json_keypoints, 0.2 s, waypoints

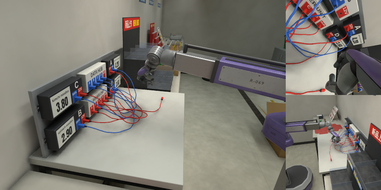R 537 -520 991, -37 -26 -89, 62 -78 -3, 7, tips 17 29 104, 18 66 105, 6 36 87, -9 31 78, -18 32 70. Base. Camera 771 468 1354, -19 -90 -39, -98 20 2
{"arm": {"points": [581.6, -489.6, 1098.2, 528.6, -509.9, 991.7, 545.1, -530.8, 990.8], "thumb": [17.2, 29.4, 104.1], "index": [18.0, 66.1, 104.9], "middle": [6.2, 36.0, 87.2], "ring": [-8.8, 31.4, 78.4], "little": [-18.5, 31.9, 70.3]}, "base": [0.0, 0.0, 0.000]}

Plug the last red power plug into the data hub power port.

{"arm": {"points": [554.6, -493.3, 1071.6, 497.8, -529.0, 971.2, 516.6, -547.3, 970.5], "thumb": [17.2, 30.1, 104.9], "index": [17.9, 66.2, 104.8], "middle": [6.1, 36.1, 87.3], "ring": [-8.8, 31.1, 78.1], "little": [-18.3, 32.1, 70.8]}, "base": [0.1, 0.0, 0.000]}
